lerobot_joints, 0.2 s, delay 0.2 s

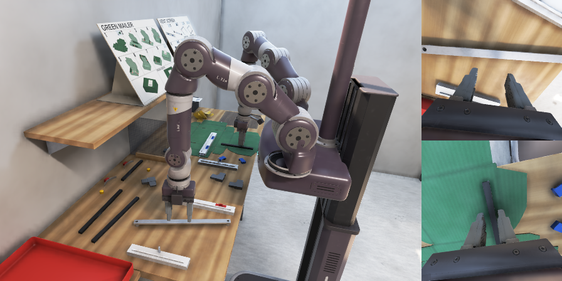R joints 49 54 6 123 -3 -3 -45, 263 -419 40, 1 0 -100, 1 100 0, 26. L joints 10 47 7 124 -8 2 98, 363 245 69, -1 0 -100, -98 -20 1, 54. Torso joints 828. Base. Camera 117 904 681, 21 -87 -44, -97 -25 4
{"right_j1.pos": 48.8, "right_j2.pos": 53.8, "right_j3.pos": 5.6, "right_j4.pos": 123.3, "right_j5.pos": -3.5, "right_j6.pos": -3.1, "right_j7.pos": -45.0, "right_grip.pos": 27, "left_j1.pos": 10.5, "left_j2.pos": 47.5, "left_j3.pos": 6.8, "left_j4.pos": 124.2, "left_j5.pos": -7.6, "left_j6.pos": 1.9, "left_j7.pos": 98.3, "left_grip.pos": 57, "t1.pos": 827.7, "forward.pos": 0.0, "left.pos": 0.0, "turn_left.pos": 0.0}

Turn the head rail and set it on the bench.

{"right_j1.pos": 48.8, "right_j2.pos": 53.8, "right_j3.pos": 5.6, "right_j4.pos": 123.4, "right_j5.pos": -3.7, "right_j6.pos": -3.1, "right_j7.pos": -44.8, "right_grip.pos": 27, "left_j1.pos": 1.8, "left_j2.pos": 40.2, "left_j3.pos": 19.2, "left_j4.pos": 120.6, "left_j5.pos": -12.9, "left_j6.pos": 0.3, "left_j7.pos": 80.4, "left_grip.pos": 57, "t1.pos": 827.7, "forward.pos": 0.1, "left.pos": -0.2, "turn_left.pos": 0.0}
